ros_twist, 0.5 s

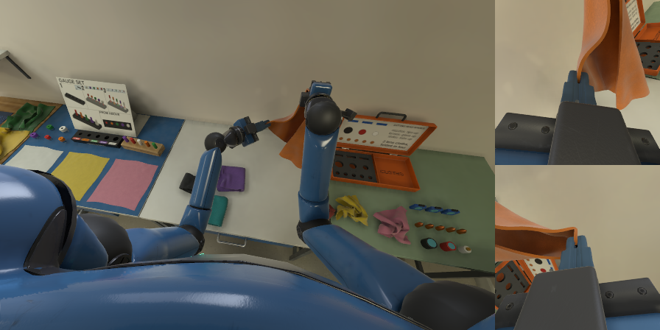R 643 -108 1306, 93 -2 -36, 36 1 93, 3. L 623 31 1154, 70 -70 -18, -67 -53 -52, 3. Base. Head 10 58. Camera 98 12 1688, 52 9 -85, 17 -98 0

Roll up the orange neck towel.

right_twist: {linear: {x: 0.035, y: -0.045, z: -0.018}, angular: {x: -0.01, y: 0.05, z: 0.29}}
right_gripper: {position: 0.000}
left_twist: {linear: {x: 0.047, y: 0.020, z: 0.058}, angular: {x: 0.47, y: -0.20, z: -0.04}}
left_gripper: {position: 0.003}
cmd_vel: {linear: {x: 0.000, y: 0.000}, angular: {z: 0.000}}
head: {pan: 0.00, tilt: 0.00}
